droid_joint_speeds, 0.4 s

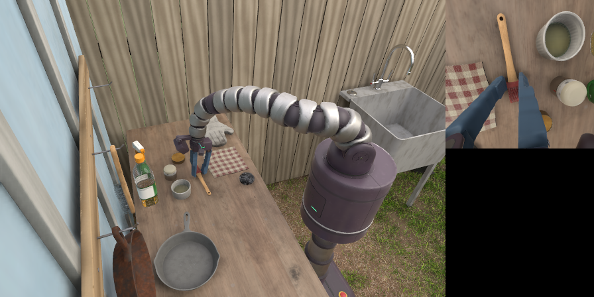R joints 20 29 19 8 11 21 19, 532 -411 897, 15 16 -98, 98 13 17, 34. Torso joints 389. Camera 718 632 1967, -23 -72 -65, -95 30 0

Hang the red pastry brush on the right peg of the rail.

[-0.02, -0.04, 0.02, 0.01, -0.10, 0.02, 0.05, 0.79, 0.000]
